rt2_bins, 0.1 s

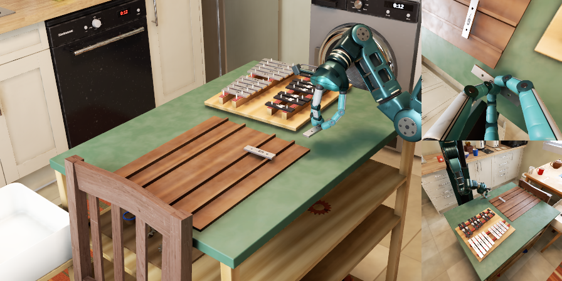R 292 250 80, -14 35 -93, 35 -86 -38, 11, tips 0 10 143, 13 7 152, -15 9 152. Base. Camera -891 1003 802, 82 -31 -48, -38 -92 -5

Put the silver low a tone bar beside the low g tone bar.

0 149 126 130 128 128 112 255 128 128 128 128 128 128 128 128 128 128 128 128
